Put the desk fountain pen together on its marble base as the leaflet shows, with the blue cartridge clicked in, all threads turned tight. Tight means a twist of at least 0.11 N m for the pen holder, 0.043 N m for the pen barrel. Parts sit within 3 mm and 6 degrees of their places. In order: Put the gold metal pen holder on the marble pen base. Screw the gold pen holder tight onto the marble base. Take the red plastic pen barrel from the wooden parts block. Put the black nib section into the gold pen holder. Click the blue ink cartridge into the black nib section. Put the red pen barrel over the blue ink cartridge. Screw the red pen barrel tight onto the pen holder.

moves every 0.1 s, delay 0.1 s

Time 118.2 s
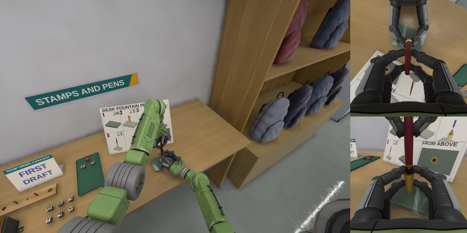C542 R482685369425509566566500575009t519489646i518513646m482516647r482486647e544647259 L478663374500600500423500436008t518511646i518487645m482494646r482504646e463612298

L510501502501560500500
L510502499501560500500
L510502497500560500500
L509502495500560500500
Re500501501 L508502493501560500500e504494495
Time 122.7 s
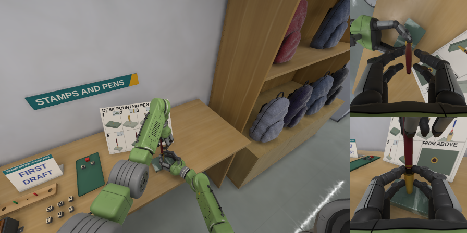C542 R482685369425509565566500575008t519489646i518513646m482516647r482486647e544648259 L483663374500600500408500540022t518519646i518481646m482481646r482519647e466610299

L491499498500443500500
L491498497501442500500
L491499495500442500500
L492500493500442499500
L493500492500442500500
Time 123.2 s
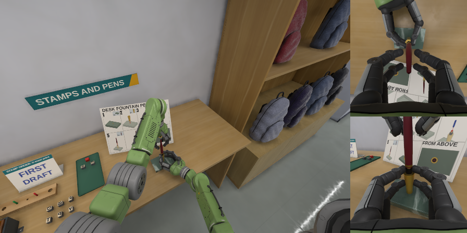C542 R482685369425509565566500575008t519489646i518513646m482516647r482486647e544648259 L479662374500600500419500441022t518519646i518481646m482481646r482519647e464613299

L495499490500442500500
L497498490500443500500
L499500490500444500500
L501499491500451500500
L502499492500460500500
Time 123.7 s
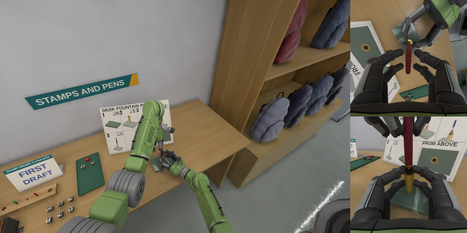C542 R482685369425509565566500575008t519489646i518513646m482516647r482486647e544648259 L477663369500600500509500400022t518519646i518481646m482481646r482519647e462619296

L501499495500477500500
L500500497500492500500
hold
L499499499
Lt500498500i500502500m500502500r500497500
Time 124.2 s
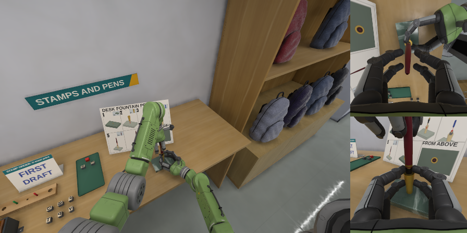C542 R482685369425509565566500575008t519489646i518513646m482516647r482486647e544648259 L477663368500600500536500407022t518519646i518481646m482481646r482519647e463621295

Rt499513494i501479490m501478490r501523489 Lt500495500i500504500m500504500r500495500
Ri501479490m501478490r501523489 L500500498500502500500m500504500r500495500
Ri501479490m501478490r501523489 L500500499500505500500t500495500i500504500m500505500r500495500
Ri501479490m501478490r501523489 L499500500500508500500t500496500i500504500m500505500r500495500
Ri501479490m501478490r501523489 L499500501500515500500
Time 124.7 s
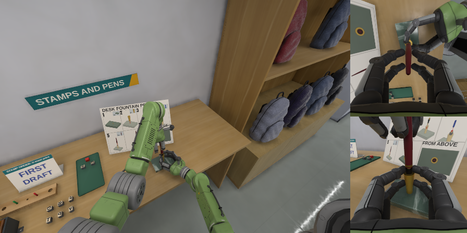C542 R482685369425509565566500575008t518489646i518513646m482516647r482486647e544648259 L477663369500600500532500405012t518513647i518485646m482486646r482513647e463620295

Ri501479490m501478490r501523489 L499500502500524500500t500498499i500502499m500502499r500497499
Ri501479490m501478490r501523489 L499501504500539500500t500494497i500509496m500508496r500491496
L500501506500552500500t500489495i500516493m500514493r500486493
L501500507500558500500t500488495i500517493m500514494r500485493
L503499507500560500500i500517493m500512495
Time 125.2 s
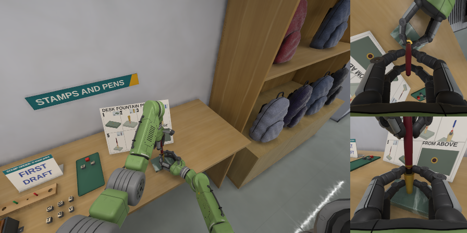C542 R482685369425509565566500575008t518489646i518513646m482516647r482486647e544648259 L477663371500600500468500405009t518512646i518487646m482493644r482505644e462618297

L505499506500560500500m500511495
L507499505501560500500
L508499503501559500500
L509499501501560500500
L509500499500560500500
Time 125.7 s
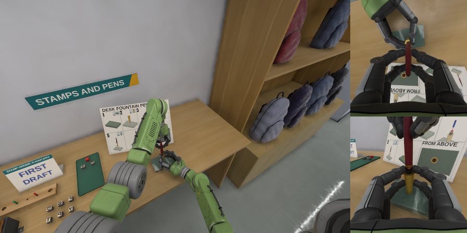C542 R482685369425509566566500575008t518489646i518513646m482516647r482486647e544648259 L480663375500600500401500484008t518511646i518487645m482494644r482505644e464612299

L509500497500560500500
L508499495501560500500
L507499493501560500500
L506500492500560500500
Re500501501 L505500491500560500500e502495494
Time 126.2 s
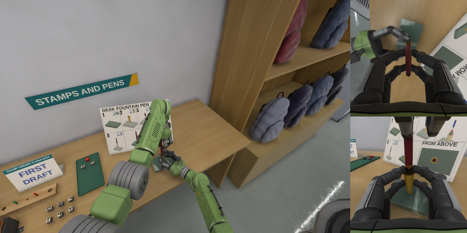C542 R482685369425509565566500575008t518489646i518513646m482516647r482486647e544648259 L485663373500600500440500580008t518511646i518487646m482494644r482505644e466610298

L503499490500560500500
L501500489500560500500
L499500489500560500500
L497500490501560500500
L495500491500560500500
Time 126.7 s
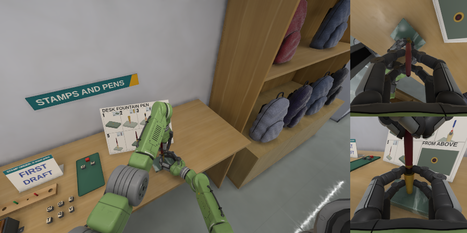C542 R482685369425509565566500575008t518489646i518513646m482516647r482486647e544648259 L486664368500600500542500591008t518511646i518487646m482494644r482505644e466610294

L493499492500560500500
L492499493500560500500
L491500495500560500500
L491500497500560500500
L491500499500559500500
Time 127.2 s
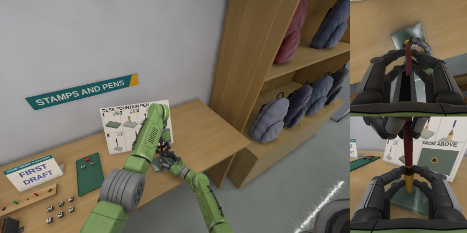C542 R482685369425509565566500575008t518489646i518513646m482516647r482486647e544648259 L482664366500600500600500506008t518511646i518487646m482494644r482505644e464608291

L492500501500552500500
L494500501500541500500
L497499500500524500500
L499499499500509500500
hold
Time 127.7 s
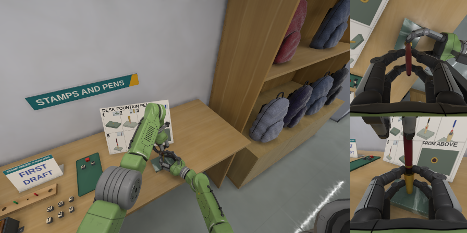C542 R482685369425509565566500575008t518489646i518513646m482516647r482486647e544648259 L479664366501600500579499439008t518511646i518487646m482494644r482505644e462605291

hold
L500500498500494500500t500491496i500513495m500508496r500492496
L502499497500485500500t500497499i500504499m500503499r500497499
L504499496500468500500t500501500i500499500m500499500r500501500
L507499496500453500500t500501500i500499500m500499500r500501500
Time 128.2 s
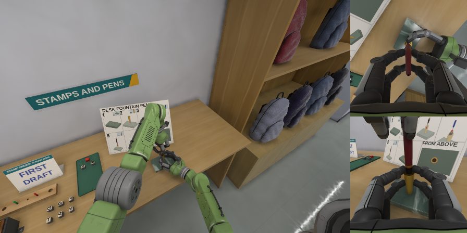C542 R482685369425509565566500575008t518489646i518513646m482516647r482486647e544648259 L479664366501600500587499452010t518512646i518486646m482493644r482506644e463605291

L508498498500445500500t500502500i500498500m500498500r500502500
L509498500500443500500t500502500i500498500m500498500r500502500
L508498501500443500500t500505500i500496500m500494501r500507501
L507498502500443500500i500496500m500493501r500509501
L507498504500442500500m500492502r500509502
